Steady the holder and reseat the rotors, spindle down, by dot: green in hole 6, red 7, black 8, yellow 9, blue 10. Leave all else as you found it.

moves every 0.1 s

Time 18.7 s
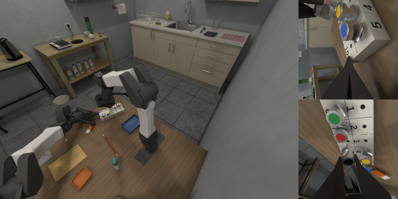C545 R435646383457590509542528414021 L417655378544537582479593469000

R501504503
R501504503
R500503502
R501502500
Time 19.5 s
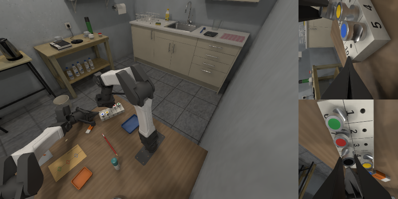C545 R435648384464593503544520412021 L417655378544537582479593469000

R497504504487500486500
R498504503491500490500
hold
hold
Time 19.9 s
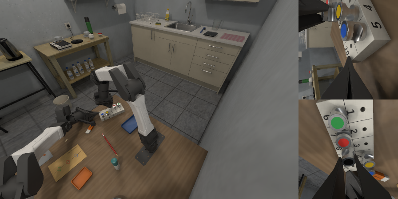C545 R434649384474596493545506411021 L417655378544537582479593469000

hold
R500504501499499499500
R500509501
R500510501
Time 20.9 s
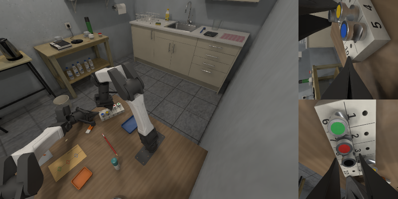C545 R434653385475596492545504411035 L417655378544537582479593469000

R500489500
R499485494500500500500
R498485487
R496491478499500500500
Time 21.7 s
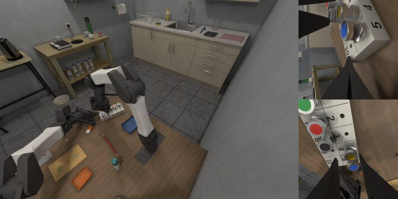C545 R432649375476596490546502411035 L417655378544537582479593469000

R499510498
R500506500
R500503501
hold
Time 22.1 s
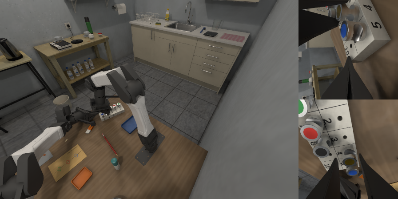C545 R432652374475596490546503411035 L417655378544537582479593469000

R500501501
R500501501500501500492
hold
R500501500501501500493
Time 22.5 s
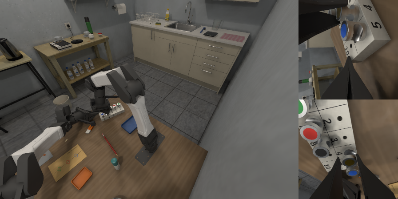C545 R432653374475596490546502411027 L417655378544537582479593469000

hold
R500500501
R500496501
R501491501
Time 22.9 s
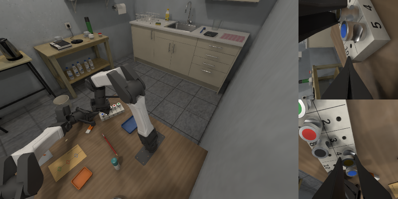C545 R432652373475596490546503411021 L417655378544538582479593469000

R501484500
R501480500501500500500
R500481503505500505500
R499485506509500510490
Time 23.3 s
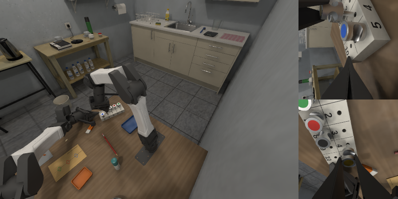C545 R432646374473596492545505411021 L417655378544537582479593469000

R495490508512499515490
R491494510513499516490
R490498512510499512500
R492502511506499507500
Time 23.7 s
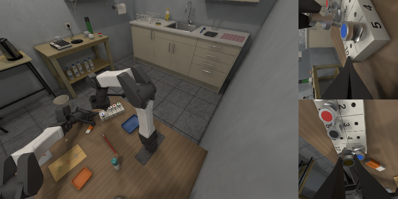C545 R430644376458591504544524413021 L417655378544538582479593469000

R496505509
R499506506
R499505503
hold
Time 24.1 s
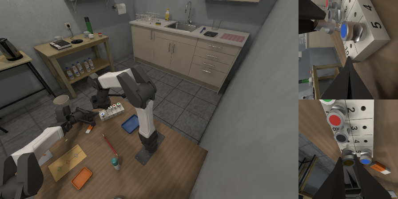C545 R429646379455589507543528414021 L417655378544538582479593469000

hold
hold
R499502502500500501500
R500504502
R500504502
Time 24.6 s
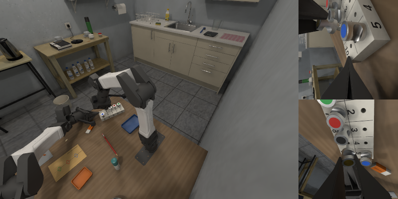C545 R429647379455589507543528414021 L417655378544538582479593469000

R500504501
R500503499
R501502498500500500500
R501502499496500494500
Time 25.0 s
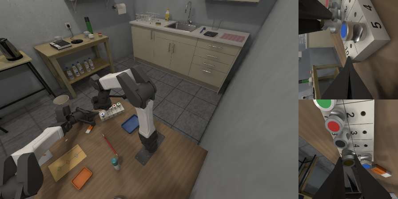C545 R429648379455589507543528414021 L417655378544538582479593469000

R499503501491500488500
R497504503488500484500
R496505504487500484500
R498503503491500489500
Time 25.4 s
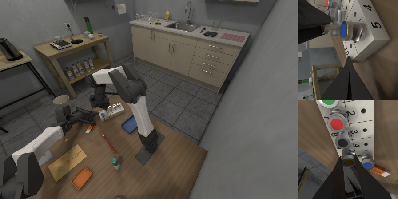C545 R428649380467594497546513412021 L417655378544538582479593469000

hold
hold
hold
R499505501500500499500
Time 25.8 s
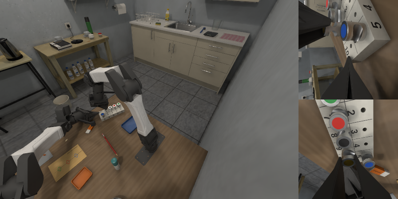C545 R428649381474596491546505411021 L417655378544538582479593469000

R499510501
R499510502500501499500
R500508502500501499514
R500505502
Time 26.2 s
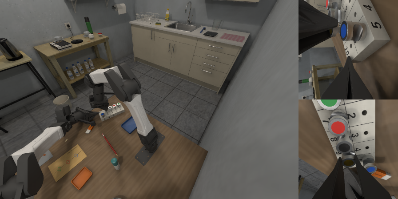C545 R428652381475596491545503411025 L417655378544538582479593469000

R499503501501500500500
R500502501
R500500501
R500494501
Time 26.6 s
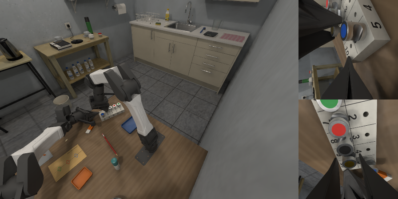C545 R428653381475596491546504411035 L417655378544538582479593469000

R500488500
R499484494
R498485487
R495490478499501500500
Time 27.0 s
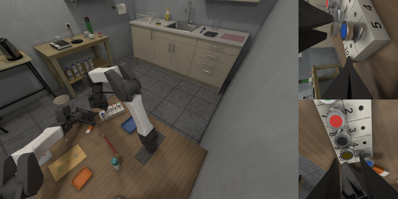C545 R427649379475596491546504411035 L417655378544538582479593469000

R493497472
R495506477
R497512486
R498513494
